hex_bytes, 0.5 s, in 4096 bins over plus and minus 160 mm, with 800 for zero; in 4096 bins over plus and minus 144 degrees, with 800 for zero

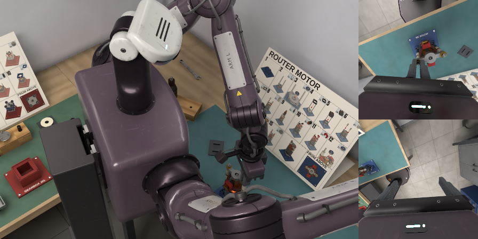R 387 811 319, 0 100 0, 39 0 -92, 110. L 188 1088 722, 0 100 0, -24 0 97, 9. Base. Camera 1269, 0 75 66, 100 0 0

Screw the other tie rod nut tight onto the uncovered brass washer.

8008008008008008000007FD8008087FF80074EC80800800800
